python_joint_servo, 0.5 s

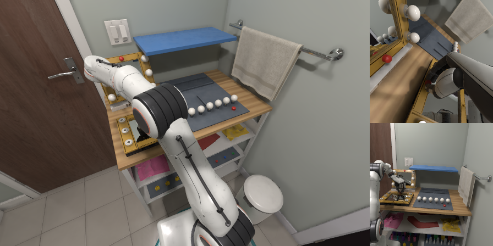R joints -23 35 66 -70 109 74, 690 133 63, -1 1 -100, 13 -99 -1, 11, tips 22 51 176, 33 82 176, 9 84 177, -14 58 84, -30 58 76. Torso joints 335. Base. Head -20 45. Camera 19 130 584, 67 -24 -71, -34 -94 0
arm.servo_j([-0.410, 0.614, 1.160, -1.218, 1.911, 1.293])
arm.gripper.move(0.011)
arm.move_thumb(0.022, 0.051, 0.176)
arm.move_index(0.033, 0.082, 0.176)
arm.move_middle(0.009, 0.084, 0.177)
arm.move_ring(-0.014, 0.058, 0.084)
arm.move_little(-0.030, 0.058, 0.076)
torso.move(0.335)
base.move(0.000, 0.000, 0.000)
head.move(-0.342, 0.784)

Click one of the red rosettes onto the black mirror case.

arm.servo_j([-0.410, 0.613, 1.157, -1.224, 1.915, 1.289])
arm.gripper.move(0.009)
arm.move_index(0.033, 0.083, 0.177)
arm.move_middle(0.008, 0.083, 0.177)
arm.move_ring(-0.015, 0.059, 0.086)
arm.move_little(-0.030, 0.057, 0.078)
head.move(-0.341, 0.784)
